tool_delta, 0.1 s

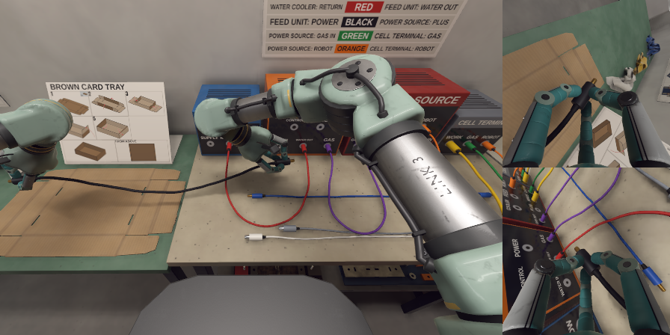R 85 413 445, 70 69 18, -67 72 -17, 15, tips 0 -12 144, 16 8 146, -15 8 146. L -589 402 366, -71 70 -2, -70 -71 -3, 16, tips 0 13 145, 16 -8 146, -15 -9 146. Base. Head 0 45. Camera 529, 0 71 71, 100 0 0

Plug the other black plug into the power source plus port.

R500500499500500500485t500503499i481494490m519497490 L500500500500500500484t500499500i479504489m519504491 B500499500
